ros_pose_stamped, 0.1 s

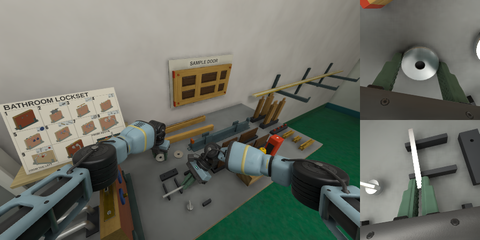R 457 -8 847, -35 61 -71, 87 50 0, 7. L 626 132 834, 0 -1 -100, -24 -97 1, 55. Base. Head 2 35. Camera 140 3 1429, 82 3 -57, 3 -100 0
right_pose: {position: {x: 0.4573, y: -0.0082, z: 0.8474}, orientation: {x: -0.463, y: -0.800, z: -0.190, w: 0.331}}
right_gripper: {position: 0.0068}
left_pose: {position: {x: 0.6263, y: 0.1323, z: 0.8345}, orientation: {x: 0.992, y: -0.123, z: 0.000, w: 0.005}}
left_gripper: {position: 0.0551}
base: {forward: 0.0000, left: 0.0000, turn_left: 0.000}
head: {pan: 0.034, tilt: 0.603}

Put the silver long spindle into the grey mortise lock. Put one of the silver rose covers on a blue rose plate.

right_pose: {position: {x: 0.4569, y: -0.0077, z: 0.8475}, orientation: {x: -0.463, y: -0.800, z: -0.190, w: 0.331}}
right_gripper: {position: 0.0000}
left_pose: {position: {x: 0.6264, y: 0.1323, z: 0.8355}, orientation: {x: 0.993, y: -0.120, z: 0.000, w: 0.005}}
left_gripper: {position: 0.0155}
base: {forward: 0.0001, left: 0.0001, turn_left: 0.000}
head: {pan: 0.034, tilt: 0.602}
